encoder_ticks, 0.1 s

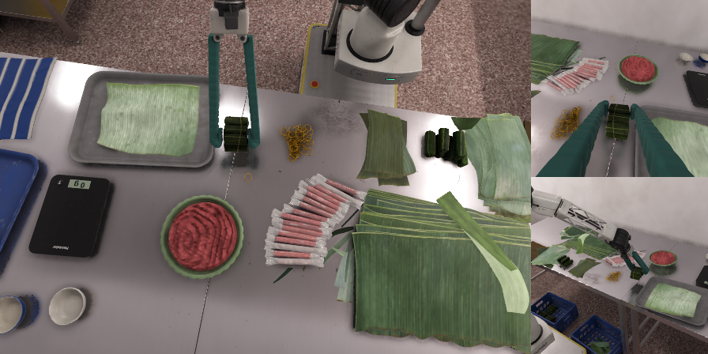R joints 47 15 113 44 41 94, 736 -454 94, 55 7 -83, 13 -99 0, 72. Torso joints 165. Camera 1057 -339 789, -31 -2 -95, -15 99 2
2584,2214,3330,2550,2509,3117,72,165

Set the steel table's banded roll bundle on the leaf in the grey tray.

2612,2228,3299,2536,2538,3111,69,165
